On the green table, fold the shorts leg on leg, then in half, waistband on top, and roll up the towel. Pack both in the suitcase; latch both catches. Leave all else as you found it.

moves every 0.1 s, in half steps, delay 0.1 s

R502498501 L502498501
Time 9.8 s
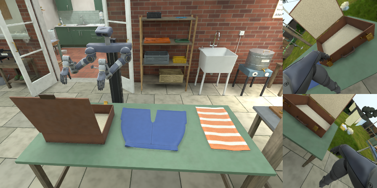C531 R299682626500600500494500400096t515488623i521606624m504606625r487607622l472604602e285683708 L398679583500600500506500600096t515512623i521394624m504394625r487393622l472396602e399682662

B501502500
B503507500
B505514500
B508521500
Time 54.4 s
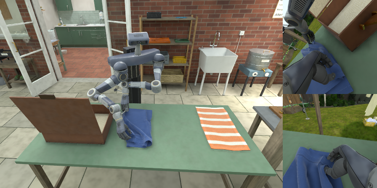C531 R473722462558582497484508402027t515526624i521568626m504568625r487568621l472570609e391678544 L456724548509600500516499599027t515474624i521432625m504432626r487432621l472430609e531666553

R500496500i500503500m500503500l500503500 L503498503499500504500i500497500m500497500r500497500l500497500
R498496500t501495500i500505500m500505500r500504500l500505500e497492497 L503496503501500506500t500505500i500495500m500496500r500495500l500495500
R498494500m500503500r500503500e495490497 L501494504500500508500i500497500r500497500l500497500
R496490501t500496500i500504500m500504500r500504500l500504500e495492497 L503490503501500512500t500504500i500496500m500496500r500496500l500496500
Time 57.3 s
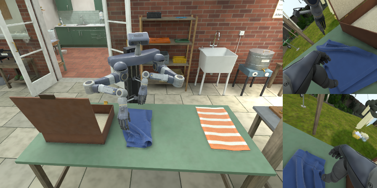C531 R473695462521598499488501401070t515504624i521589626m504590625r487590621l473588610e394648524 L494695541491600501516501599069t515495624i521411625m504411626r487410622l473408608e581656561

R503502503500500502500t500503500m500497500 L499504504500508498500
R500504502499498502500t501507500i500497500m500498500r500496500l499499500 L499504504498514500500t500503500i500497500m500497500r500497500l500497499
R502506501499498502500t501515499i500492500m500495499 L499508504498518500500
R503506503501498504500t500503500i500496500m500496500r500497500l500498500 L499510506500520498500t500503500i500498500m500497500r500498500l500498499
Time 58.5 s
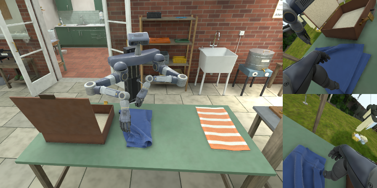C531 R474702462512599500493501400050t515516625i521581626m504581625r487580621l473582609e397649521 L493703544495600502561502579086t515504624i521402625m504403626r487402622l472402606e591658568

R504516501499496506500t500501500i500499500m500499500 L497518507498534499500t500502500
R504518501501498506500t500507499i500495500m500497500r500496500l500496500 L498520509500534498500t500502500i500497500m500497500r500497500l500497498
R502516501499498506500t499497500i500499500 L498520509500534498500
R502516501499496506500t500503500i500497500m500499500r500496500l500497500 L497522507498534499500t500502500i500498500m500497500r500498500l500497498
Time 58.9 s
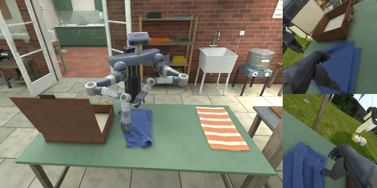C531 R474706462507600500495501400041t516521624i521576625m504577625r487577621l473579609e399649519 L492707545497600502580501561092t515507624i521400625m504400626r487399622l472401605e593658570

R502518501t500498500m500497500 L496522509498532499500l499496498e500494498
R502518501499498504500t500503500i500498500m500499500r500497500l500497500 L496520509498530499500t500502500i500498500m500498500r501497500l499495497
R502518501499498504500t499500500i500498500m500497500 L497518507498528499500t500502500
R502516501499498504500t500504500i500497500m500499500r500497500l500497500 L497518507500526498500t500502499i500498499m500498499r500497500l499496498
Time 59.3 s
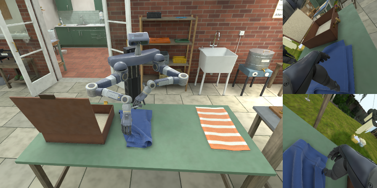C531 R475710462503600500497500400037t515522624i521573625m504574625r487573622l472576609e400651517 L492712546499600501592501539096t515509624i521397625m504397626r487397622l473401605e593657570

R502516501499498504500t501513498i500493499m500496499 L497520507500524498500l499496498
R502516501t500500501i500499500m500498500r500497500l500497500e510500491 L497518507498520500500t500503499i500496499m500497500r500498500l499495497
R502516501500500502500t500505499i500496499m500497499e505502495 L497516507498516500500
R502514501t499496501i500500501m500498501r500498500l500498500e505510497 L499516506500512500500
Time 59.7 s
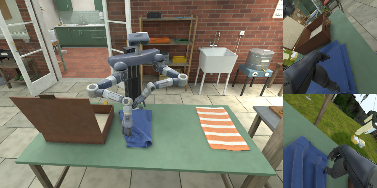C531 R475714461501600500498500400025t516530623i521568625m504571625r487570621l472573609e401652516 L491717547500600500598500521096t515511623i521399626m504395625r487394622l472397603e592659569

R500516502t500501500i500499500m500500501e502512500 L497516505500510500500l500498499
R500516502t500505499i500498500m500499500r500499500l500498500e500508500 L497516505500508500500
R500516502498500500500t500499500i500499500m500499500r500497500l500496500 L499516504500506500500
R500518502t500503499i500497499m500498499r500495500l500495500 L499516504498506500500
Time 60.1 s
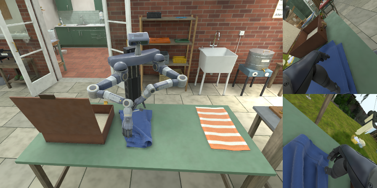C531 R475718461500600500498500400025t515529624i521567625m504570626r487568621l472571609e402654516 L490720548500600500599500513096t515513623i521396625m503393625r488393622l472397603e591661569

R500520502t500496501i500500501m500497500r500499500l501500500 L497516505498506500500
R500518502498500500500t500501500i500499500m500499500r500497500l500498500 L497516505500504500500
R500518502t500498501i500501501m500498501r500502500l500502500 L499516504500504500500
R500518502t500503500i500498500m500499500r500497500l500496500 L499516504500506502500
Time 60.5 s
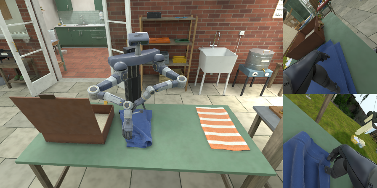C531 R475723461500600499498499400023t515529624i521566626m504568625r487565621l473568609e402657516 L490724548500600500600500509096t515513623i521396625m503393625r488393622l472396602e590663569

R500518502498500499500t500499500i500499500m500498500r500502500l500501500 L499514504e496506499
R502516501r500499500l500499500 L499512502500504500500
R500512502498500500500t500499500m500498500r500501500l500502500 L497510503
R500510502t500499500m501500500r500499500l500499500 L499510504498502500500
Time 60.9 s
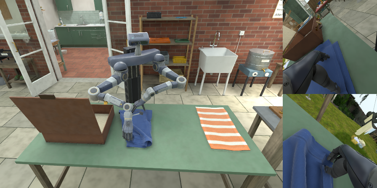C531 R475727461501600498498498400021t515529624i521565625m504566625r487565622l472567609e403660517 L489728548499600500600501506096t515513623i521396625m503393625r488393622l472396602e589665569

R501508504t500504499i500497499m500499499r500495500l500495500 L501506504498502500500
R501504504t500501500i500499500m500499500r501500500l501500500 L501502504
Rt500502500i500498500r500496500l500496500 L500502502
Rt501505499i500497499m500498500
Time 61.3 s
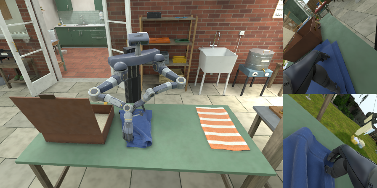C531 R475729461500600498499498400018t515531623i521563625m504565625r487562622l472564609e403661517 L489729548499600500600501504096t515513623i521396625m503393625r488393622l472396602e589666569

Rt501509498i500495499m500497499r500496500l500496500
Rt501506499i500497499
R500498502t500501500m500499500r500498500
Rl500498500
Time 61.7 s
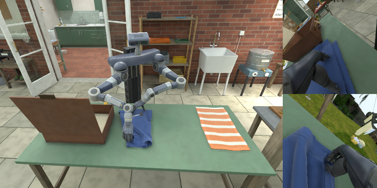C531 R475729461500600498498498400008t516537622i521559624m504562624r488559622l473561609e403661517 L489730548499600500600501504096t515513623i521396625m503393625r488393622l472396602e589666569

Rt499497501i500501501
Rt500497501r500499500
Rt500497501i500501501
Rm500499500r500499500l500499500
Rr500499500
hold
Rt500498500r500499500
hold
hold
Rt500499501
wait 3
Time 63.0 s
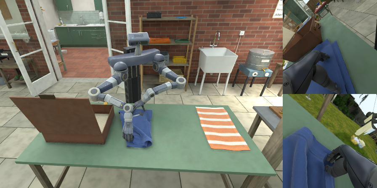C531 R475729461500600498499498400014t515532624i521561625m504561625r487556622l472558609e403661517 L489730548499600500600501504096t515513623i521396625m503393625r488393622l472396602e589666569

Rr500499500l500499500
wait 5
R500500502e501496498 L500500502500500502500
R500504502e503498497 L500502502
R500506502e503500497 L501506504500500502500
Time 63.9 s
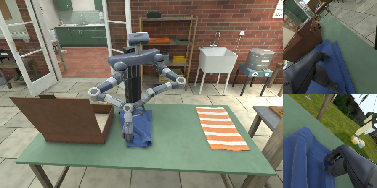C531 R475729461500600498499498400014t515532624i521561625m504561625r487555622l472557609e403661517 L489730548498600500600502504096t515513623i521396625m503393625r488393622l472396602e589666569

R501508504 L501508504501500504500
R501506504 L500506502
R501506504 L500504502t501500500
L500504502
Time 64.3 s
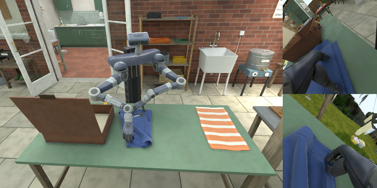C531 R475731461500600497498497400013t515533624i521561625m504561625r487555622l472557609e403661517 L489731549497600501600503504096t515512623i521396625m503393625r488393622l472396602e589668570

Rt500499500
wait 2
R500504500 L502500501499502502500m501500499
R501504498 L505500503
R501504496 L510500506m501500500
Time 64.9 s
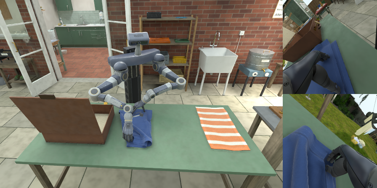C531 R475731461500600498498498400013t515533624i521560625m504561625r487555622l472557609e403661517 L489731548496600500600504503096t515512623i521396625m504394625r488393622l472396602e589668571

R501504494 L514502507500502500500
R500504490 L516502507
R499504488 L518502506500504500500
R497504488 L520502506
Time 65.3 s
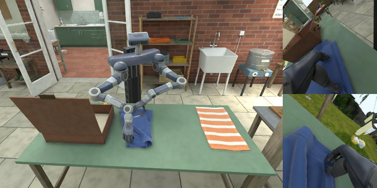C531 R475731459500600498499498400015t514530624i521560625m504561625r487555622l472557609e404661516 L491731549496600500600504502096t515511623i521396625m504393625r488393622l472396602e591668572

R497504486 L520502508502504500500t502502499
R497504488 L518502508
R498504490 L514502505500502502500
R498504492 L512502506
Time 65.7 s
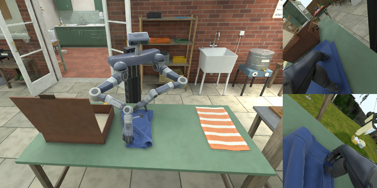C531 R475731457500600498499498400017t515528625i521560625m504561625r487555622l472557609e405661516 L495731550497600500600503500096t515511623i521396625m504393625r488393622l472396602e594668575

R498504492 L507502504500502500500t501501499
L505502503t501500499
Lt501499500
Lt501497501
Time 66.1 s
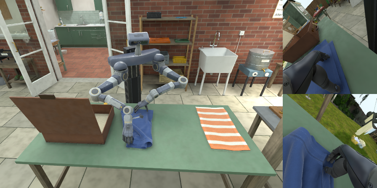C531 R475731456500600498499498400018t515528625i521560625m504561625r487555622l472557609e405661515 L497731551496600500600504498096t516511622i521396625m504393625r488393622l472396602e595669576

Lm499500500
hold
Lm499501500
L499500502t501495501i500501500m500504500r500503500l500502501
L500494502m500505500
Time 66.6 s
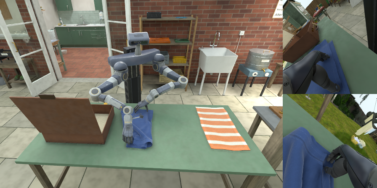C531 R475731455500600498499498400018t515528625i521560625m504561625r487555622l472557609e405661515 L497731551496600500600504498096t515509623i521396625m504393625r488393622l472396602e595669576

L502488500500500502500t501495502i500502500m500503500r500502500e507492503
L505478497499498506500t500499502i500500499m500504500r500504500l500502501e510490508
L509470494499498506500t499498501r500502500l500499500
L513472495499500506500i500499499m500505500r500505500l500501501
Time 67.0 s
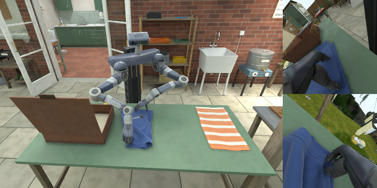C531 R475731455500600498499498400017t515528625i521560625m504561625r487555622l472557609e405661515 L498728550494600500600506499090t516505625i521403627m504399625r488398622l472398604e596667577

L513478493500500508500t499497499m500505500r500505500l500502501
L514486489500500510500t500498499m500505500l500506503
L515494486500500510500t500497499i500499498m500505500r500505500l500504502
L518498479501500512500t500498500i500497499m500501500l500504502
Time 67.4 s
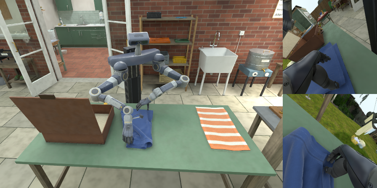C531 R475731455500600498499498400017t515528625i521560625m504561625r487555622l472557609e405661515 L500724548487599500599513499082t515502624i521405627m504404625r488403622l472402605e599668581

L522500472501500514500t500488501i500499500m500504500r500504500l500503502
L525500467502502516500t500497500i500500499r500503500l500501501
L526500463500502516500t500497500i500504499m500505500r500505500l500504501e498528519
L527500459500502518500i500507499l500503501e495526514
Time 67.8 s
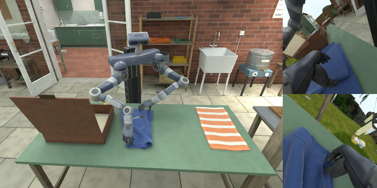C531 R475731455500600498499498400017t515528625i521560625m504561625r487555622l472557609e405661515 L505723541476597501597524498073t515495625i521404627m504408625r488407622l472405607e600675587

L529500456500500518500t500495500i500497500r500502500e490528509
L528500454500500518500t500499500i500499500m500502500r500501500l500503501e484526504
L528500454500502518500t500497500i500503499m500504500r500504500l501504501e481522496
L528502454500502518500i500509499e479518488
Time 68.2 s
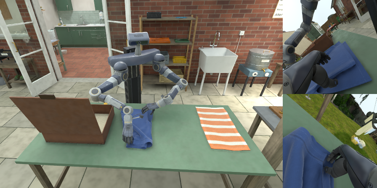C531 R475731455500600498499498400017t515528625i521560625m504561625r487555622l472557609e405661515 L511723531462592501592538498070t515493624i521405626m504411625r488411622l472409608e598681589

L527502457500502518500t500498500i500498500m500501500r500502500e480514484
L523500460500500516500t500487500i500502501m500504500r500502500l500502500
L522500462501500514500t500496500i500505500m500505500r500504500l500505500
L519500469501502512500t500498500i500510499
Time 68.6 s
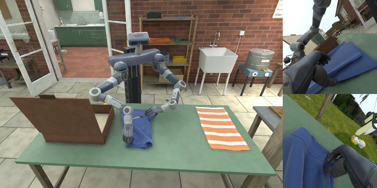C531 R475731455500600498499498400017t515528625i521560625m504561625r487555622l472557609e405661515 L516723522449586502586551497059t515487625i521409626m504415625r488414622l473413609e594684587

L514502474500502510500t500501500i500509499m500504500r500505500l500504500
L510502481500500508500t500493499i500499500m500502500
L507500488t500499500i500502500r499501500
L505498495500500502500t500496500i500504500m500502500r499501500
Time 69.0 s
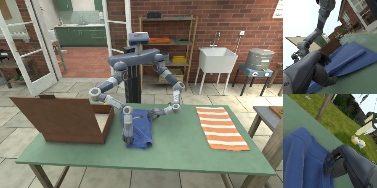C531 R475731455500600498499498400017t515528625i521560625m504561625r487555622l472557609e405661515 L519723516443582503582557496050t515484624i521417625m504420625r488420622l473418609e590685582

Lt500503500i500504500m500501500
Lt500502500
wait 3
L500500500
L500502500
hold
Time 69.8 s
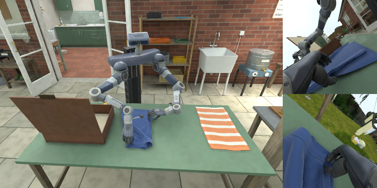C531 R475731455500600498499498400017t515528625i521560625m504561625r487555622l472557609e405661515 L520723516443582503582558496050t515485624i521421625m504421625r487420622l473418609e589685582

hold
hold
L497498507499500496500t500499500i500501500l500501500
L494498512499500494500r500501500
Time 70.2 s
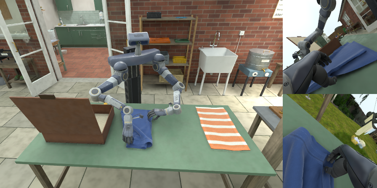C531 R475731455500600498499498400017t515528625i521560625m504561625r487555622l472557609e405661515 L520724516443582503582557496050t515485624i521421625m504421625r487420622l473418609e589685582

L492500520500500490500t500495500i500503500m500501500l500501500e517492510
L490500529499500488500t500499500i501500500m500500501r500502500l500501500e522490515
L487498534498500484500t500496500i500502500m500502500l500501500
L484498539500500482500t500501500i500501500m500501500l500502500
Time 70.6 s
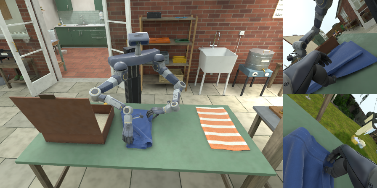C531 R475731455500600498499498400017t515528625i521560625m504561625r487555622l472557609e405661515 L518724520450587502587550496046t515483624i521422625m504421626r487421622l473419609e592684584

L485498542499500480500
L485500542497500478500t500501500r500501500
L483500541499500478500m500501500e520474506
L484500539499500480500r500502500l500501500e518470498
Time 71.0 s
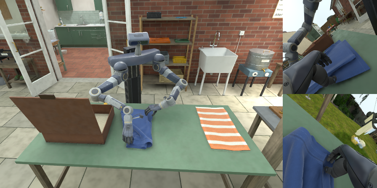C531 R475731455500600498499498400017t515528625i521560625m504561625r487555622l472557609e405661515 L515724529465594501594535496045t515483624i521423625m504423625r487422622l473421609e597681588

L485500532498500482500t500495500i500503500m500502500e513474495
L488500527498500484500t500499500i500501500m500501500l500501500e509478494
L490502521499500488500t500495500i500503500m500502500l500501500e504482493
L493506514500500492500t500499500i500501500m500501500
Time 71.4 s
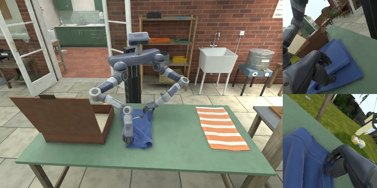C531 R475731455500600498499498400017t515528625i521560625m504561625r487555622l472557609e405661515 L512724536478598500597522495041t515481624i521425625m504424625r487424622l473422609e601675587

L496510507501500494500t500501500i500501500
L497514505501500494500t500502500i500499500r500501500l500501500
L495518505499500494500
L495518505499500494500
